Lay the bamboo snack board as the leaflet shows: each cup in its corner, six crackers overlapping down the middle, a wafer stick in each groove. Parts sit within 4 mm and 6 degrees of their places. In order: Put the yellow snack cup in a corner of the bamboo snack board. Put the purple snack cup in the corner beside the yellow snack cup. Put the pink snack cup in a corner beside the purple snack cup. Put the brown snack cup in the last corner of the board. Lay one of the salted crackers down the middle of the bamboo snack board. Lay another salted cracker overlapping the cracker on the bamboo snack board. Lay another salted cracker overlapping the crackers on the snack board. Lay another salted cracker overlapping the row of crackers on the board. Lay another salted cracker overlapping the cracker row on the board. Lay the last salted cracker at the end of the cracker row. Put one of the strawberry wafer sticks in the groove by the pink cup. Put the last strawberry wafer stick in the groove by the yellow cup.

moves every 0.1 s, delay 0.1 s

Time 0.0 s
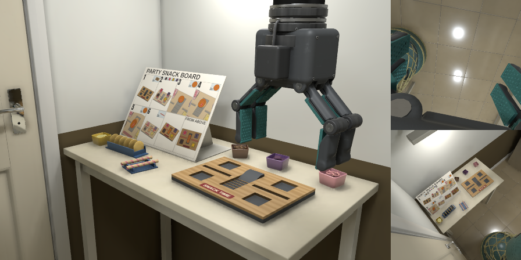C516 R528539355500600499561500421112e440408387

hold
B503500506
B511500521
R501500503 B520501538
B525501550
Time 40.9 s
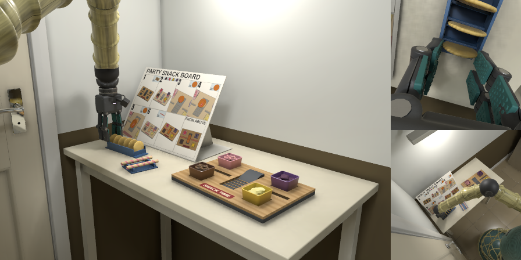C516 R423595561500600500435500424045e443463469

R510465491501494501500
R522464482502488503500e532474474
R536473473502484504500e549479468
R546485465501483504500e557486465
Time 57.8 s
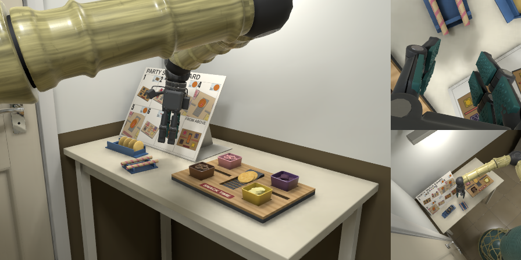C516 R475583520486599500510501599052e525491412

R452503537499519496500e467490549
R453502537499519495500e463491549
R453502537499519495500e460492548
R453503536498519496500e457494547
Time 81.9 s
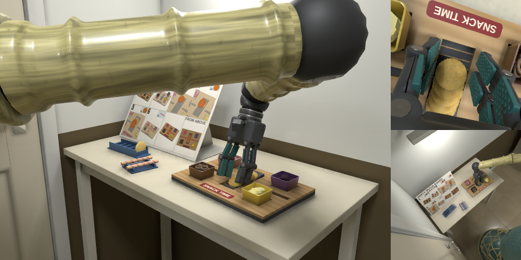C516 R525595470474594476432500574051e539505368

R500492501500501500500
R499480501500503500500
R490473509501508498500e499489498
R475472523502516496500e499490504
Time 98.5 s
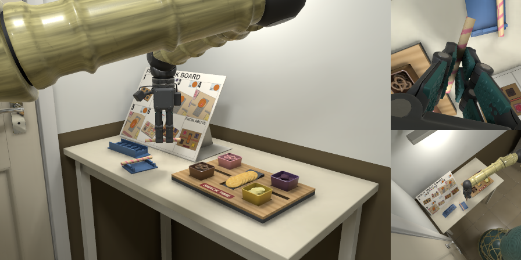C516 R479579501500600501498499600011e530488397

R551512486500534500500e509506472
R550517486499534500500e508508476
R547519487499532499500e506508481
R540518488500528499500e505508484
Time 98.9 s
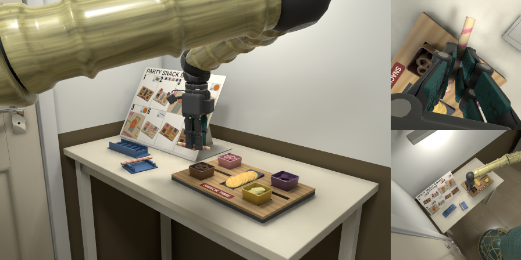C516 R502583496499600501548500588011e534490384

R530514491500522499500e504507487
R516507495500512499500e502503493
Re500500499
hold
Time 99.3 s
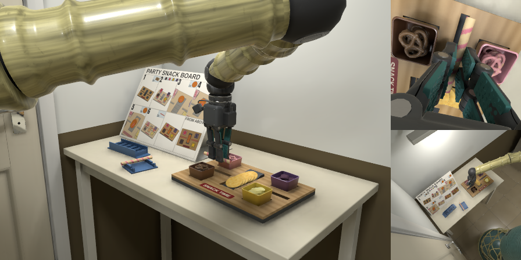C516 R516589492500600501574500567011e536493379

R499500500500500500500
R500500500
R500501500
R498508499
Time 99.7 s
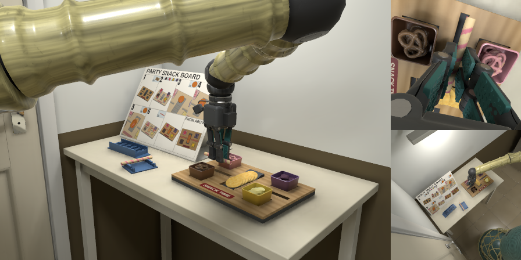C516 R516589492500600501575500566011e536493379

R498515498499499500500
R499516498
R499513500
R499509500
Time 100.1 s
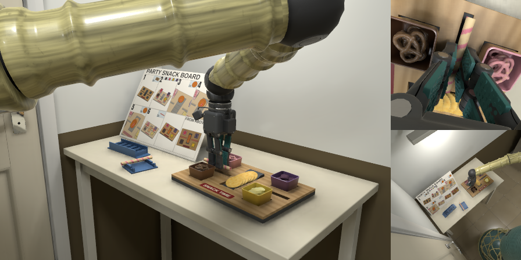C516 R516595491500600500574500567011e536495380

R499505500
hold
hold
R500500500
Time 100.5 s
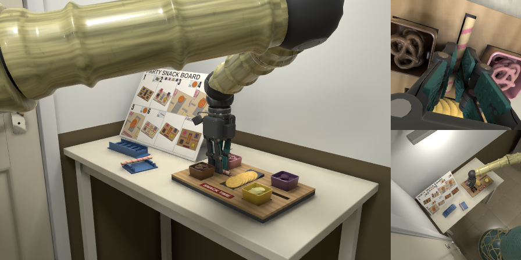C516 R516597491500600500574500567011e536496381

hold
R500500500500500500508
hold
hold
hold
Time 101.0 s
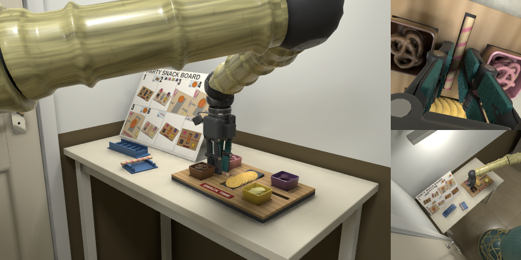C516 R516597491500600500574500567018e536496381

R499498500
R499488500e500497497
R498477501500498500500e500493494
R489469505500489500500e498488499
R478468510500478500515e496487507
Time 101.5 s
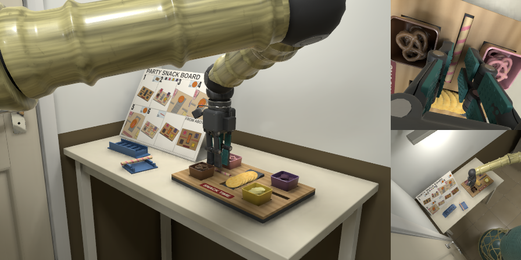C516 R515591491500600500572500570019e536494379

R464480516500470500500e494490519
R452493521500467500500e493496529
R447502522500466500500e492502534
R447505523500465500500e490503537
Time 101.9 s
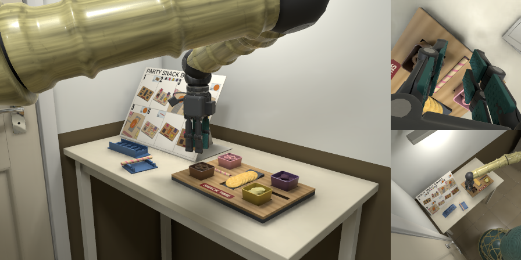C516 R498584498500600500534500594034e534490387

R448506522500465500500e488505540
R448508522500466500500e487504539
R448508522501466501500e486506538
R450508521501467501500e485507537
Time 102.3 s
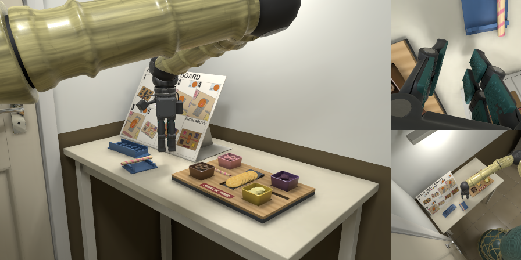C516 R474587508501600500481501598034e528492404

R456508518500471500500e486508533
R466506514500478500500
R481504508501488501500
R494501502501496501500
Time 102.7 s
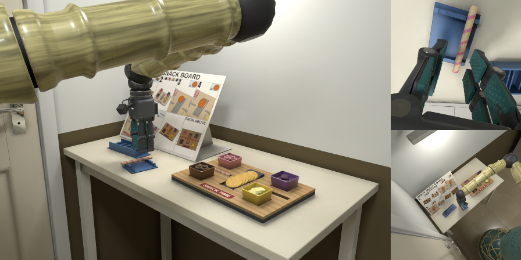C516 R457590515500600500444501583034e522494419

hold
hold
R495512499
R491523497e499512506
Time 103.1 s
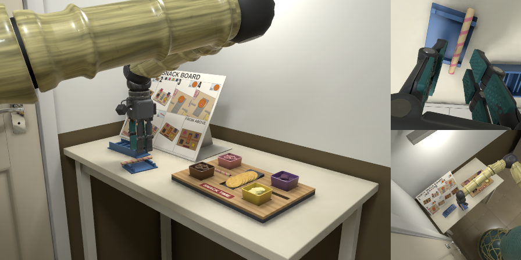C516 R456590515500600500443500582034e521495420

R494522497e499514506
R499514499500501500481
hold
R499501500
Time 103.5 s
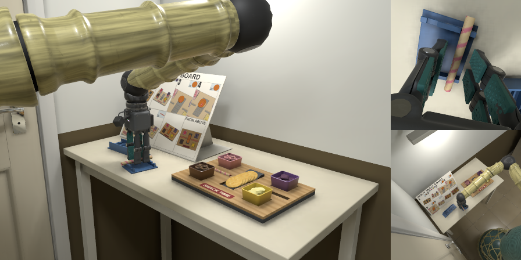C516 R454599514500600500444500583030e521499422

hold
R500500500500500500495
hold
R500498500
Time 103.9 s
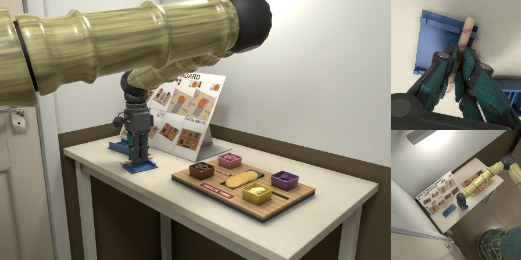C516 R454599514500600500444500583010e521499422

R499488500
R502477499500501500500e501488494
R515473490500508499500e508486481
R531475480500516500500e514484467
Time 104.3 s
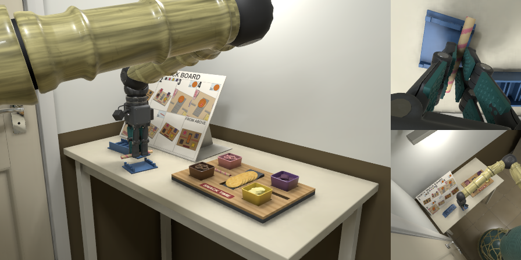C516 R455592513500600500445500584010e521496421

R543482474500524500500e519488456
R549490470499531500500e519493453
R550494469499534500500e517495453
R549496469499533500500e515496453
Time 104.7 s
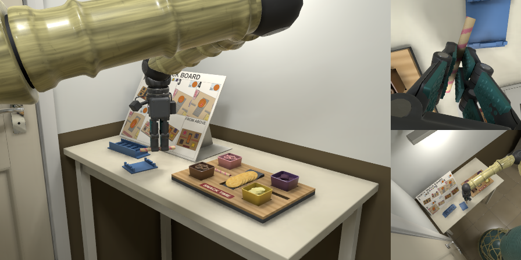C516 R475586502500600500483500599010e529491403

R550497469499533500500e513498453
R551498469499534500500e511500454
R550500469499533500500e509500455
R550499468500533499500e507501455
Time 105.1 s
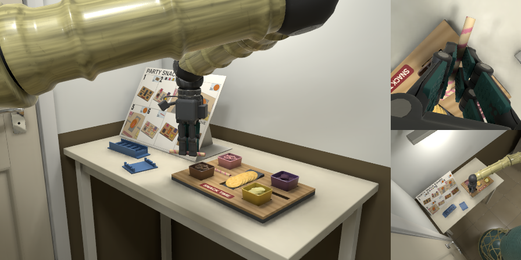C516 R498585488499600500534500594010e535491382

R550500468499533499500e505501458
R551500468499531500500e504504458
R550501470499519500500e503506461
R549502469e502508463
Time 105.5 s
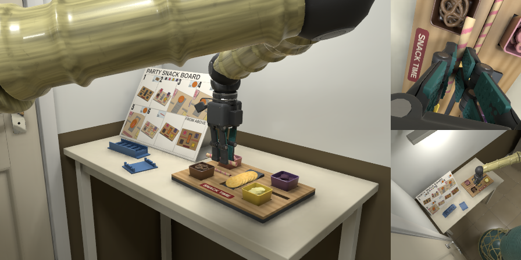C516 R520585474499600500573500568010e538492362

R549505469e501509465
R546509469e500509469
R539511472500500499500e499508473
R528509477e499507479
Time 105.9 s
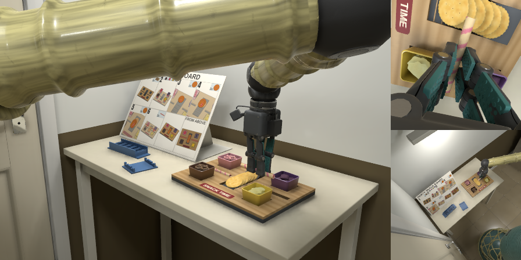C516 R542588461499600500575501567010e539496346

R514505487
R503501496
hold
R499499501
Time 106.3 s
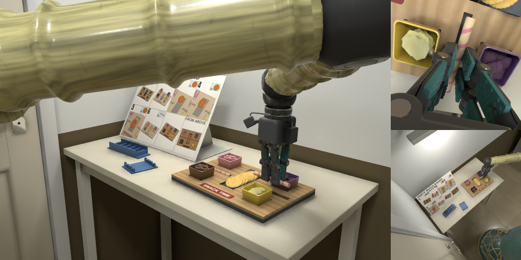C516 R548590456500600500575500567010e538498340

hold
R500501501
R500508501
R499515501500499500500
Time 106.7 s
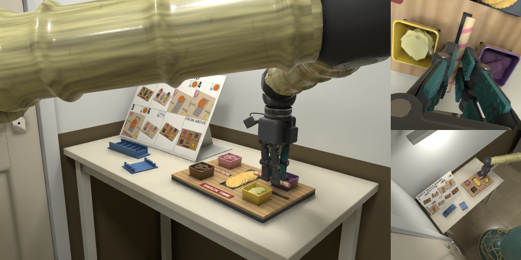C516 R548590456500600500575500567010e538498341

R499515500
R500511500
R500507500
R499505501
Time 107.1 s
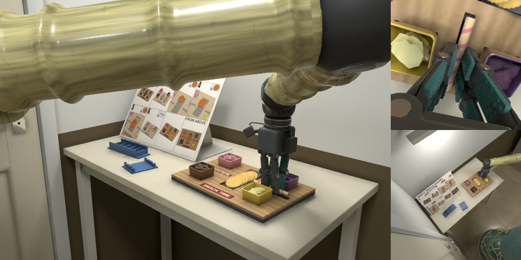C516 R548596456500600500574500567010e539499342

hold
hold
hold
R500499500500500499508
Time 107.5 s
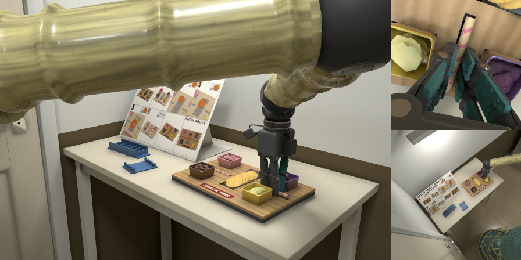C516 R548597456500600500574500567010e539500343

hold
R499500500
hold
R499498500
R499487500e499498496
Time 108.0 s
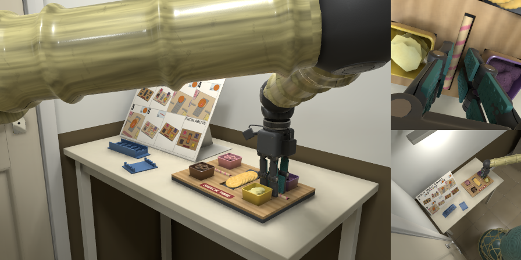C516 R548597456501600500574500567019e539500343

R500473499e498493494
R501460494e497490488
R503452487500500501521e495488479
R507453473e493492469
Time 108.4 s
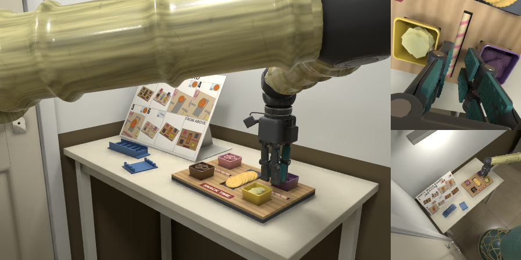C516 R548586455501600500574499567019e538497339

R511457462e490496457
R512466460e490500460
R509475466499500500500e492504469
R505487482e496503485
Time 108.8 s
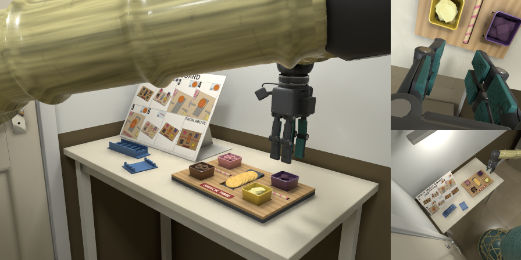C516 R553568441500600501574499567040e534495322

Re499501496
hold
hold
hold
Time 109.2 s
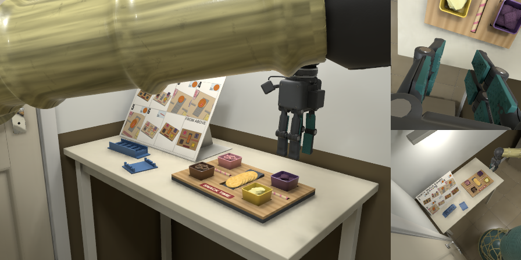C516 R554565436500600500574500567040e533496318

hold
hold
hold
hold
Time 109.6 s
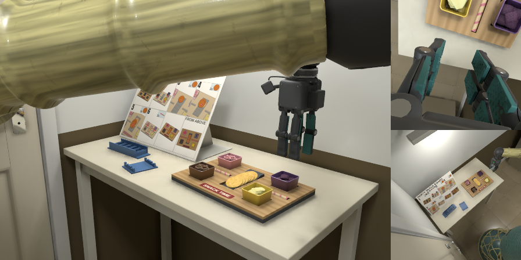C516 R554565436500600500574500567040e533496318

hold
hold
hold
hold
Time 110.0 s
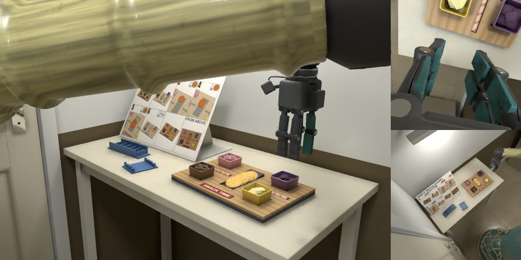C516 R554565436500600500574500567040e533496318

done
